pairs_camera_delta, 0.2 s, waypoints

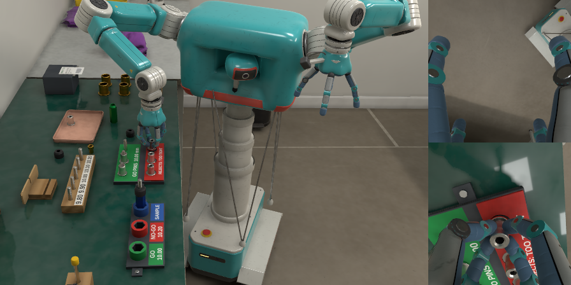R -196 -1 1432, -6 84 53, 54 48 -69, 14, tips 0 -14 122, 14 0 123, 0 13 122, -13 0 122. L 280 -111 1132, -5 84 54, -95 -21 23, 126, tips 0 73 123, 73 0 123, 0 -73 123, -73 0 123. Base. Camera 820, 5 -84 -54

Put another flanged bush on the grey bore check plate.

R: position x=+0 y=+3 z=+1 grip=-13 thumb thumb_x=+0 thumb_y=+15 thumb_z=-9 index index_x=-23 index_y=+0 index_z=-15 middle middle_x=+0 middle_y=-22 middle_z=-15 ring ring_x=+23 ring_y=+0 ring_z=-15 | L: position x=+0 y=+0 z=+0 | base forward=+0 left=+0 turn_left=+0.0
